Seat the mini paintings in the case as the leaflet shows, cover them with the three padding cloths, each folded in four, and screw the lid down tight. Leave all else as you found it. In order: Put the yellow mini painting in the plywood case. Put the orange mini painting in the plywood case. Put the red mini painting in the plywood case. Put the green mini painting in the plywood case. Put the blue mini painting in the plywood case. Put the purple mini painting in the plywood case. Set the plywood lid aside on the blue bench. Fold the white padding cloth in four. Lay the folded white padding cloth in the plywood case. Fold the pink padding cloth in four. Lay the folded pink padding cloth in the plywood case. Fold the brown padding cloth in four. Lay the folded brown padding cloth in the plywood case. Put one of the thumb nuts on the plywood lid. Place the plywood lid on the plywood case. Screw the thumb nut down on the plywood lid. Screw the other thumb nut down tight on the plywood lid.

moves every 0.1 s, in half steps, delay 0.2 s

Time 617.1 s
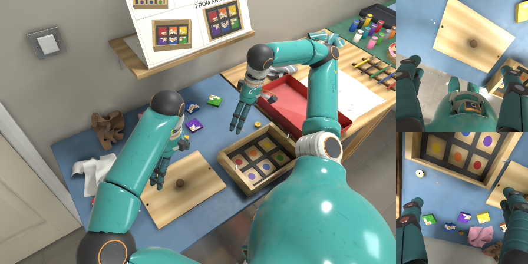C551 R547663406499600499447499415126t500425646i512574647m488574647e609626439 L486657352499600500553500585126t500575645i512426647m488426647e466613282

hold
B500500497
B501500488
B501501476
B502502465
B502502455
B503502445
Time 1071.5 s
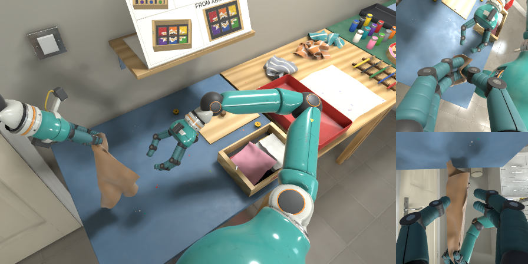C551 R475664361430553452557503418038t500472645i512527647m488527647e589642396 L442624348551579534581469450000t500506646i512495647m488497647e395626274

R476506468497494503500
R471508464495494502500
R465510466e456502510
R463510472497498501500e455496507
R466506475497498501500
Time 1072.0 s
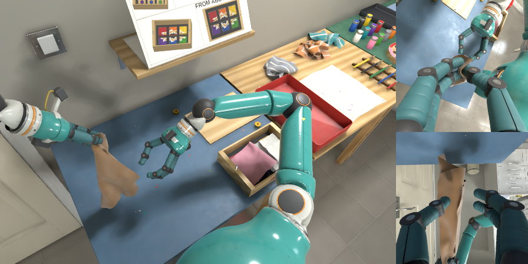C551 R469666354431550448561501421038t500472645i512527647m488527647e582644398 L442624348550580534581469450000t500506646i512495647m488497647e395626274

R470506478 L500498500
R474506484499500502500
R481504487
R490504492
hold
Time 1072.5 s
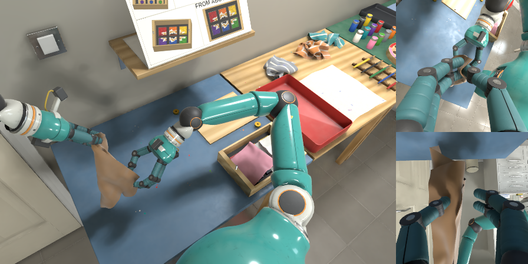C551 R460668348431548446562501421038t500472645i512527647m488527647e572644400 L442624348551580534581469450000t500506646i512495647m488497647e396627275

hold
hold
hold
hold
hold
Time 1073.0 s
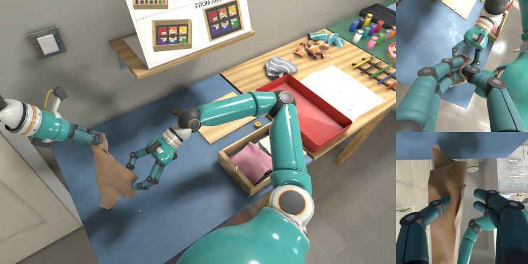C551 R460668347431548446562501421038t500472645i512527647m488527647e570644400 L442624348551579534581469450000t500506646i512495647m488497647e396627275

hold
hold
hold
hold
hold
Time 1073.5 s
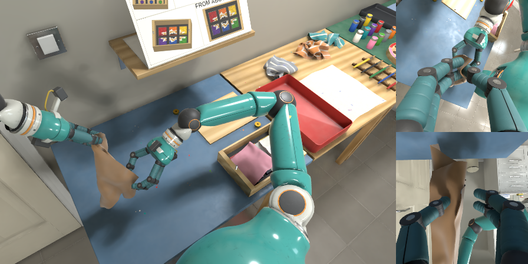C551 R460668347431548446562501421038t500472645i512527647m488527647e570644400 L442624348551579534581469450000t500506646i512495647m488497647e396627275

hold
hold
hold
hold
hold
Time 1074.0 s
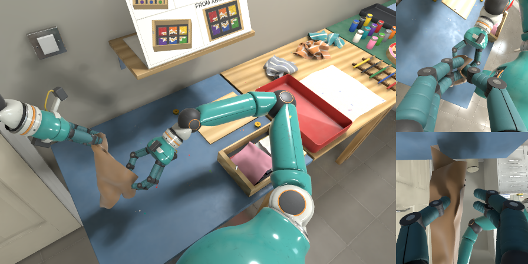C551 R460668347431548446562501421038t500472645i512527647m488527647e570644400 L442624348551579534581469450000t500506646i512495647m488497647e396627275

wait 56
Rt500505500i500495500m500495500
R498500499
Rt500505500i500495500m500495500
R498502499t500505500i500495500m500495500
Rt500505500i500495500m500495500
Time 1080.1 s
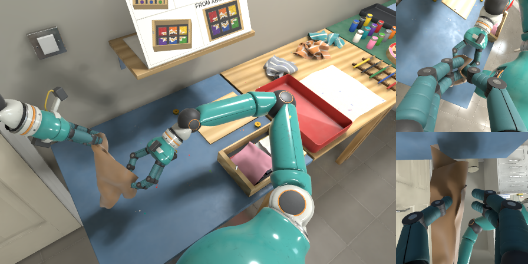C551 R459668347431548446562501421030t500476645i512523647m488523647e570644400 L442624348551579534581469450000t500506646i512495647m488497647e396627275

Rt500505500i500495500m500495500
Rt500505500i500495500m500495500
Rt500505500i500495500m500495500
Rt500505500i500495500m500495500
Rt500505500i500495500m500495500
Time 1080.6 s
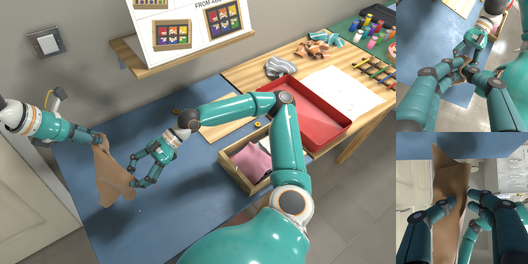C551 R459668347431548446562501421016t500483645i512516647m488516647e570644400 L442624348551579534581469450000t500506646i512495647m488497647e396627275

Rt500505500i500495500m500494500
Rt500505500i500495500m500494500
Rt500505500i500494500m500494500
Rt500505500i500494500m500494500
Rt500505500i500494500m500494500
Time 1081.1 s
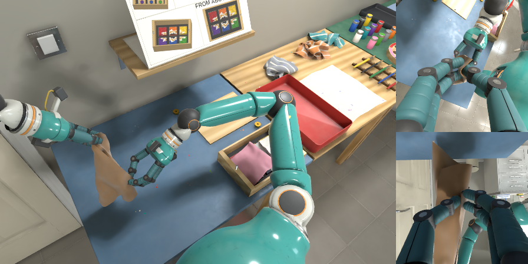C551 R459668347431548446562501421001t500491645i512509647m488508647e570644400 L442624348551579534581469450000t500506646i512495647m488497647e396627275

Rt500505500i500494500m500494500
Rt500503499i500497499m500497499
Rt500512494i500490495m500489495
Rt500521488i500483491m500482491
Rt500527484i500478488m500477488
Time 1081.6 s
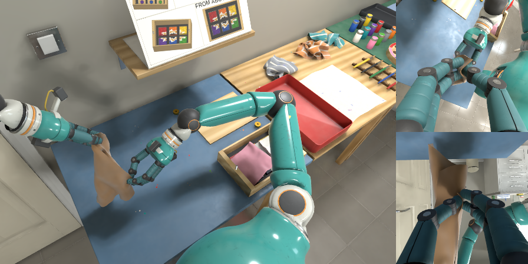C551 R459668347431548446562501421000t500493647i512505648m488505648e570644400 L442624348551579534581469450000t500506646i512495647m488497647e396627275

Rt500525485m500478488
Ri500482490
hold
hold
hold
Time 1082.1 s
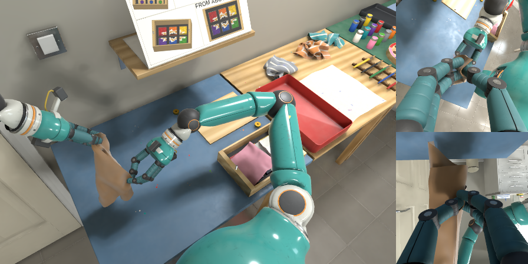C551 R459668347431548446562501421000t500497645i512499645m488504648e570644400 L442624348551579534581469450000t500506646i512495647m488497647e396627275

hold
hold
hold
hold
hold
